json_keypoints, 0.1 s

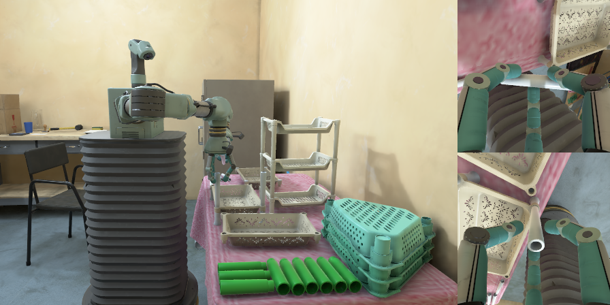R 382 -345 171, 0 -1 -100, -100 5 -1, 34, tips 0 -24 146, 22 13 146, -21 13 146. L 396 57 164, 0 -50 -87, 53 -74 42, 32, tips 0 29 147, 27 -12 147, -11 -6 145. Base. Camera 410 -1449 459, 1 98 -17, 100 -1 1
{"right": {"points": [381.0, -343.2, 291.3, 408.3, -345.9, 171.5, 354.8, -343.5, 171.2], "thumb": [0.0, -24.5, 145.9], "index": [21.9, 12.8, 145.9], "middle": [-21.0, 12.8, 145.6]}, "left": {"points": [396.1, 116.7, 267.6, 409.6, 37.9, 174.5, 382.2, 75.8, 152.7], "thumb": [0.0, 29.4, 146.6], "index": [26.8, -11.9, 146.9], "middle": [-10.9, -6.4, 144.9]}, "base": [0.0, 0.0, 0.000]}

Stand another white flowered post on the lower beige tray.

{"right": {"points": [380.5, -340.2, 335.8, 408.4, -343.2, 215.9, 353.2, -340.7, 215.8], "thumb": [0.0, -24.8, 145.5], "index": [22.1, 12.6, 146.1], "middle": [-22.5, 12.6, 146.1]}, "left": {"points": [400.4, 98.9, 303.3, 409.6, 6.0, 225.8, 391.1, 29.4, 204.3], "thumb": [0.0, 28.1, 146.6], "index": [23.9, -14.2, 146.4], "middle": [-1.9, -0.5, 139.8]}, "base": [0.0, -0.1, 0.000]}
